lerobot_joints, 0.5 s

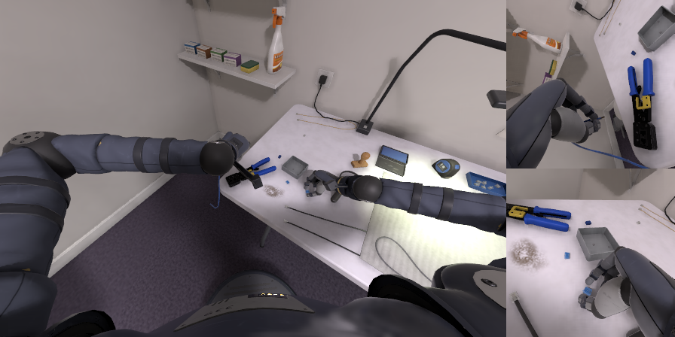R joints 50 78 -85 122 29 -29 78, 442 -251 756, 3 36 -93, 100 5 5, 9, tips 16 29 124, 16 61 125, 7 45 64, -10 42 57, -22 41 53. L joints 85 26 -96 121 29 -81 58, 515 15 894, 38 23 -89, -78 61 -17, 0, tips 16 -39 124, 17 -52 126, 6 -44 64, -10 -43 57, -22 -42 52. Torso joints 614. Base. Head -6 52. Camera 125 -7 1319, 62 -6 -78, -10 -100 0
{"right_j1.pos": 49.7, "right_j2.pos": 78.0, "right_j3.pos": -84.7, "right_j4.pos": 122.5, "right_j5.pos": 29.0, "right_j6.pos": -28.7, "right_j7.pos": 78.5, "right_grip.pos": 9, "right_thumb_x.pos": 15.9, "right_thumb_y.pos": 29.2, "right_thumb_z.pos": 124.2, "right_index_x.pos": 15.9, "right_index_y.pos": 61.1, "right_index_z.pos": 125.4, "right_middle_x.pos": 6.7, "right_middle_y.pos": 44.6, "right_middle_z.pos": 64.4, "right_ring_x.pos": -10.5, "right_ring_y.pos": 42.5, "right_ring_z.pos": 57.4, "right_little_x.pos": -21.8, "right_little_y.pos": 41.2, "right_little_z.pos": 52.5, "left_j1.pos": 85.0, "left_j2.pos": 26.3, "left_j3.pos": -96.2, "left_j4.pos": 120.6, "left_j5.pos": 29.1, "left_j6.pos": -80.6, "left_j7.pos": 57.6, "left_grip.pos": 0, "left_thumb_x.pos": 15.7, "left_thumb_y.pos": -39.3, "left_thumb_z.pos": 124.2, "left_index_x.pos": 16.8, "left_index_y.pos": -52.2, "left_index_z.pos": 125.6, "left_middle_x.pos": 6.5, "left_middle_y.pos": -44.1, "left_middle_z.pos": 64.4, "left_ring_x.pos": -9.7, "left_ring_y.pos": -42.6, "left_ring_z.pos": 57.3, "left_little_x.pos": -21.6, "left_little_y.pos": -41.7, "left_little_z.pos": 51.6, "t1.pos": 614.3, "forward.pos": 0.0, "left.pos": 0.0, "turn_left.pos": 0.0, "pan.pos": -5.6, "tilt.pos": 51.7}

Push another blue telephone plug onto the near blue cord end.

{"right_j1.pos": 52.6, "right_j2.pos": 80.0, "right_j3.pos": -83.8, "right_j4.pos": 125.2, "right_j5.pos": 34.9, "right_j6.pos": -30.8, "right_j7.pos": 74.8, "right_grip.pos": 10, "right_thumb_x.pos": 15.3, "right_thumb_y.pos": 29.6, "right_thumb_z.pos": 124.2, "right_index_x.pos": 15.4, "right_index_y.pos": 62.6, "right_index_z.pos": 125.4, "right_middle_x.pos": 6.8, "right_middle_y.pos": 45.6, "right_middle_z.pos": 68.7, "right_ring_x.pos": -10.5, "right_ring_y.pos": 41.5, "right_ring_z.pos": 59.9, "right_little_x.pos": -21.8, "right_little_y.pos": 40.2, "right_little_z.pos": 56.5, "left_j1.pos": 85.0, "left_j2.pos": 26.3, "left_j3.pos": -96.2, "left_j4.pos": 120.5, "left_j5.pos": 29.2, "left_j6.pos": -80.5, "left_j7.pos": 57.6, "left_grip.pos": 0, "left_thumb_x.pos": 17.0, "left_thumb_y.pos": -46.8, "left_thumb_z.pos": 121.8, "left_index_x.pos": 18.0, "left_index_y.pos": -43.9, "left_index_z.pos": 122.7, "left_middle_x.pos": 6.4, "left_middle_y.pos": -44.1, "left_middle_z.pos": 64.4, "left_ring_x.pos": -9.8, "left_ring_y.pos": -42.6, "left_ring_z.pos": 57.4, "left_little_x.pos": -21.3, "left_little_y.pos": -41.7, "left_little_z.pos": 51.6, "t1.pos": 614.3, "forward.pos": 0.1, "left.pos": 0.0, "turn_left.pos": 0.0, "pan.pos": -5.6, "tilt.pos": 51.7}
